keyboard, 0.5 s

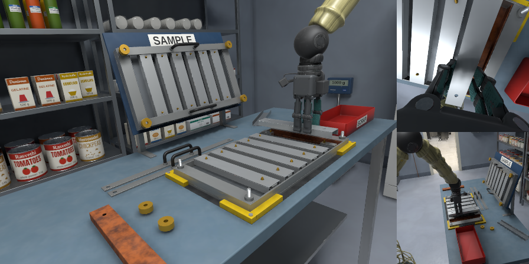R 306 216 711, -1 100 0, 76 1 65, 39. Base. Camera 295, -2 29 96, 100 8 0

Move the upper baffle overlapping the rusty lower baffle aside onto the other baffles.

> a56 s48 x10
